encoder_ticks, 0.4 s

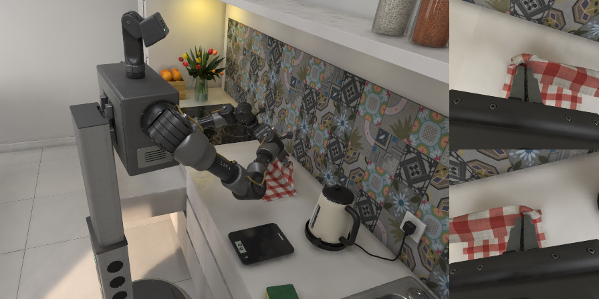R joints 43 7 -37 83 -43 -83 84, 681 -104 530, 63 -8 -78, -11 -99 1, 2. L joints 37 1 -22 84 -22 -80 38, 704 106 545, 63 -6 -78, -11 -99 -1, 2. Torso joints 942. Base. Camera -237 -1069 1323, 45 74 -50, 87 -49 6
2536,2132,1632,2998,1559,1104,3000,2,2469,2061,1799,3002,1803,1141,2482,2,942,0,0,2048

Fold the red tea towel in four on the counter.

2649,2177,1458,2887,1705,1247,3007,0,2560,2090,1695,2863,1872,1296,2511,0,942,0,0,2048
